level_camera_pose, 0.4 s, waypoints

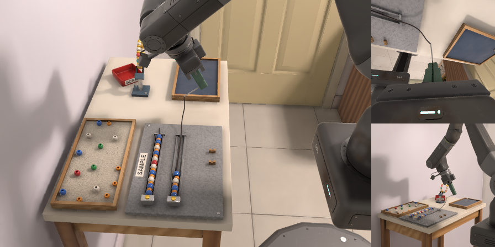R 38 534 770, 43 89 15, -32 -1 95, 1. Base. Camera 637, 0 66 75, 100 0 0
R510634443543589515468499595001 B500500500

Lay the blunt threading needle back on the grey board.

R512645438537593497508500600000
